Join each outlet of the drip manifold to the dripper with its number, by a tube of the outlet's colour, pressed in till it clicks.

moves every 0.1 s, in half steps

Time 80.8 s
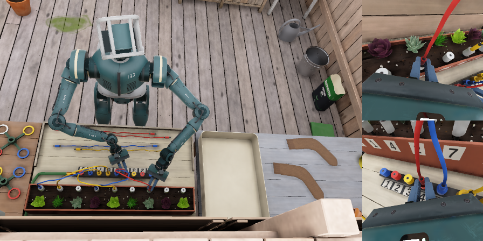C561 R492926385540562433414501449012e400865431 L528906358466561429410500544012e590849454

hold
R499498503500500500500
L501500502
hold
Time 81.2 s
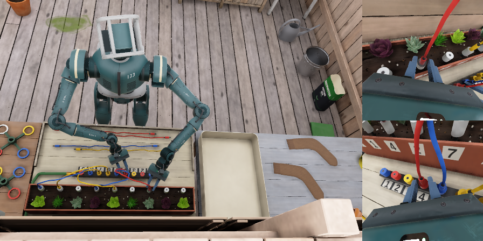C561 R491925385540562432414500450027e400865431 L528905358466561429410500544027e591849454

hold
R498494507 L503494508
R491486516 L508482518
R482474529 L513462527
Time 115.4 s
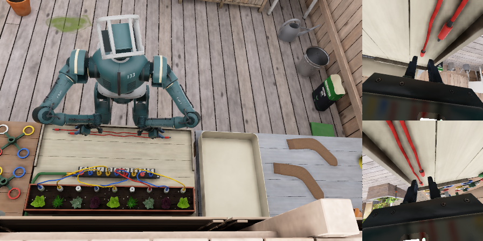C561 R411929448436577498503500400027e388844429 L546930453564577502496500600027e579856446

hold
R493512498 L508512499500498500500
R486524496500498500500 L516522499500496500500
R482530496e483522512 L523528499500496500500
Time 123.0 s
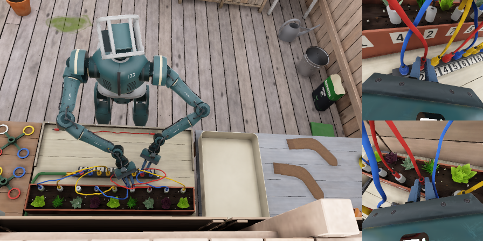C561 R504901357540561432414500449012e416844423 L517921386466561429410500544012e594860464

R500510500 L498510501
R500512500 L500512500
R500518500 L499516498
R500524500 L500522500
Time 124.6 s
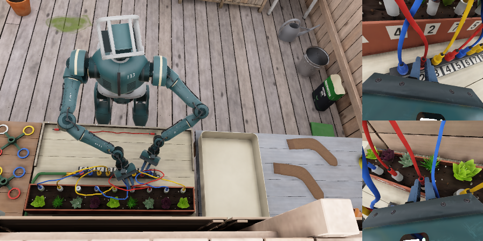C561 R504905357540561432414500449012e417847423 L517926386465561429410500544012e593862464

hold
R499496503500500500515 L503494503499500498515
hold
hold
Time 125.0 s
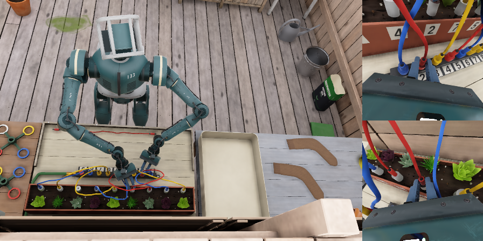C561 R504905357540561432414500450021e416846423 L517925386465561428410501544022e593861464

R500500500
R500500500 L501500502
R494488513 L506492513
R487472525 L513480525
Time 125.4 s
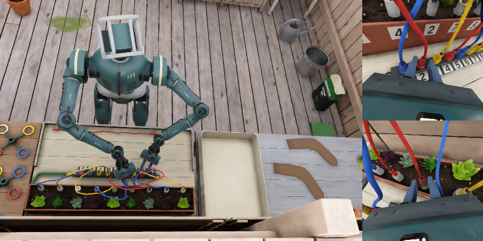C561 R503904358540562432414500450027e415846423 L518925387466561428410501544027e594861465

R484446533 L520466540
R483426537e465452497 L523458549
R487406538501500502500e470436498 L526458552
R494402544501498504500 L527458550501502497500
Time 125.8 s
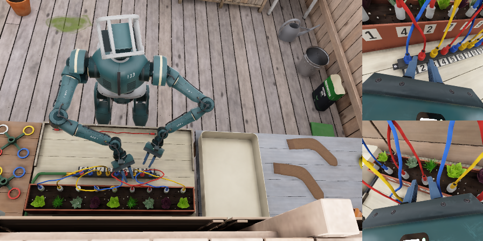C561 R500892364540561432414500450027e408837423 L522917396466561428410501544027e600855473

R497424566505496509500 L530460547506504494500
R497452592506492513500e489448504 L532464544509508489500
R489484607510490518500e487458504 L530470540511510484500
R476508611511488521500e489466506 L528478539514512478500
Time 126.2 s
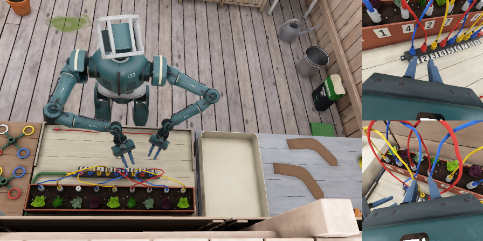C561 R499877383537568436416495445027e404826423 L529909407467567434413505548027e606845481

R454524602515486527500 L516488541516516473500
R433532590516484530500 L506498544518518471500
R420534577519482532500 L498504545520518470500
R414538571520482534500 L493506542520518470500
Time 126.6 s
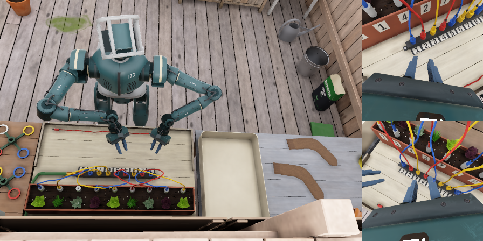C561 R486882403529581448425485435027e397821426 L531907416475581447421515560027e607841482

R410538566520482534500e451482518 L491508543520518470500
R406538561520482534500e452484520 L491510543519516468500
R405540557519482532500e459488522 L489512544521516468500
R405540555519482532500 L489512542521518470500
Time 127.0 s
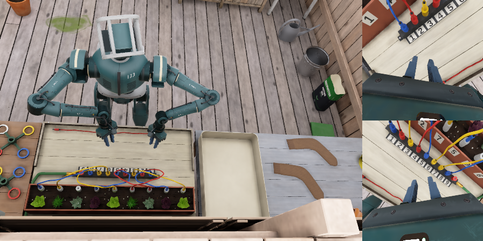C561 R467890416515592463439478423027e387818430 L529909425489592462434522572027e603842472

R404540553520482534500 L488512540520518470500e469500439
R403538551518482534500 L489512542519518468500
R403538549517482532500 L487512542519518468500
R403538549517482532500 L487514542520518470500
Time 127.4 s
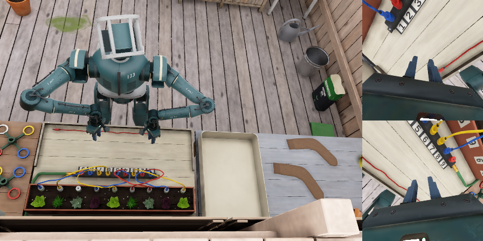C561 R446898426496597475456476413027e378818435 L526912434506597476450524583027e596843459

R403538549519482532500 L486514540520516470500
R402538548519484532500e471502520 L486516540519516468500
R402540548517484532500e468516519 L486516540521518468500
R404538547517482532500e462550525 L486516540521518470500
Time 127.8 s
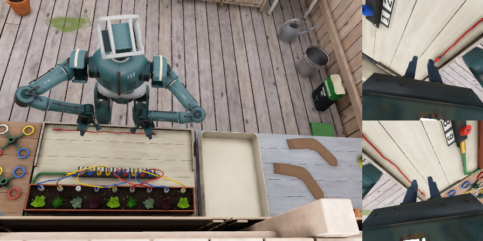C561 R425906437476596486473480406027e371820439 L523915442525596487466521592027e583846446

R406540546517482532500e452572533 L488518540520516470500
R406540546517482532500e459564535 L489518542520516470500e418510451
R407542544517482532500e467552532 L490520539520518470500e411492449
R408544541517482532500e474546530 L493522536520518470500e407490455
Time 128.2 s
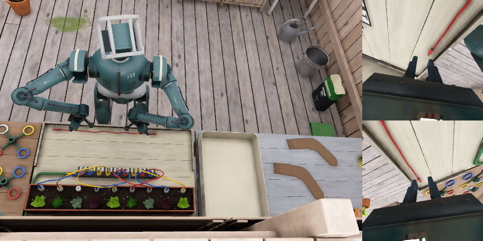C561 R405915446456590493490488401027e361833446 L521919451545589497482513598027e566848435

R417546536516484530500e482542523 L496528531518516471500e420506468
R432546529513486527500e485544520 L500530525515514476500
R451544518511488521500 L506536517513510481500
R470540510507492515500e505536503 L511538507510508486500
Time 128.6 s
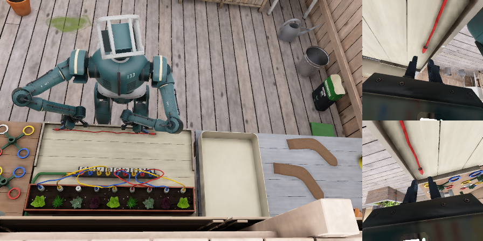C561 R390924453440580496502497400027e359842451 L521925456560580501494503600027e552852431

R486530503505494509500e508530499 L511530503508506491500
R494520500504498505500e506522500 L507520502503502495500
R497510499e503512501 L502510499501500497500
R497506499 L502504499
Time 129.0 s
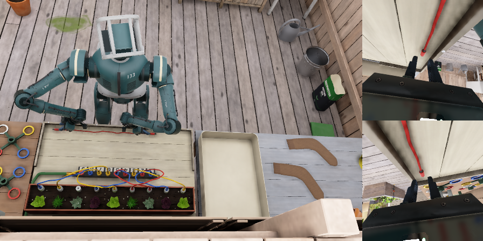C561 R388929453436577497505500400027e359847451 L522930457564577502497500600027e550855431

hold
R500500500 L500500500
hold
hold
R492510501 L506512500500502500500
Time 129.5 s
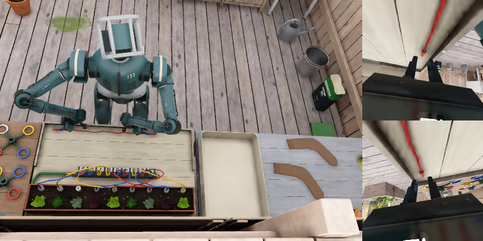C561 R388930453436577497505500400027e359847451 L523930457564577502497500600027e551855431

R483522499500502500500 L515524501
R477530501e493514517 L520530502500502500500
R477530501500502500500e489520525 L522530501
R479528501e487518525 L522526501
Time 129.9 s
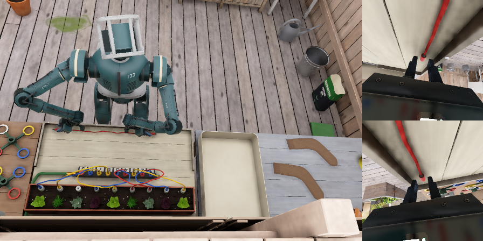C561 R383936453436577498503500400027e357849454 L527936457564576501498500600027e552857432

R481522500e490512520 L517522501
R487516498e494510515 L513516500
R491510499e494510515 L508510499
L504504501
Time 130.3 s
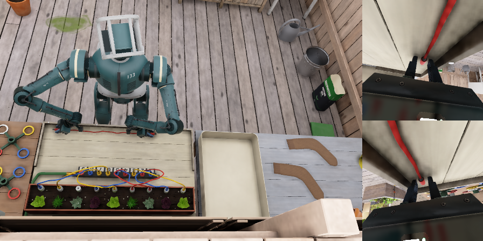C561 R380939453436577498503501400027e355851458 L529939457564577501498500600027e554858433

hold
hold
R500500500500500500473 L500500500500500500473
hold
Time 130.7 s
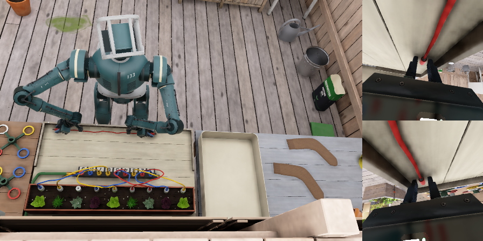C561 R380939453436577498503500400022e355851458 L529939457564577501498500600020e554858433

hold
hold
hold
hold
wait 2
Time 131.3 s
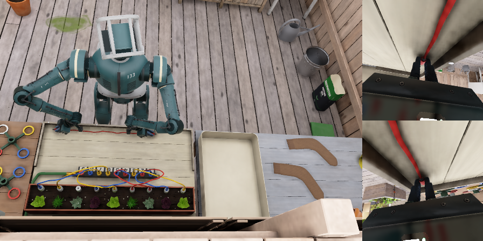C561 R380939453436577498503500400012e355851458 L529939457564577501498500600012e554858433

R502482499499502496500 L498482501499498504500
R504462499499506492500 L496462499499494509500
R506436498499510484500 L493438498499490517500
R506418494499514477500 L490422495497486522500
